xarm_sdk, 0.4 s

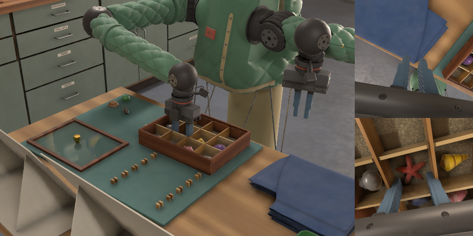R 667 318 36, 0 0 -100, -11 99 0, 43. L 582 680 231, 0 0 -100, 38 -92 0, 16. Base. Camera 1596 1264 822, -61 -63 -48, -72 69 0
right.set_servo_cartesian([666.6, 317.8, 36.2, -179.8, 0.1, -173.9])
right.set_gripper_position(328)
left.set_servo_cartesian([582.2, 680.3, 231.1, 179.7, 0.0, 22.6])
left.set_gripper_position(125)
base.move(0.0, 0.0, 0.0)

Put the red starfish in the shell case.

right.set_servo_cartesian([666.4, 318.0, 36.5, -179.7, 0.0, -173.9])
right.set_gripper_position(267)
left.set_servo_cartesian([582.2, 680.6, 231.0, 179.7, 0.0, 22.6])
base.move(0.0, 0.1, 0.0)
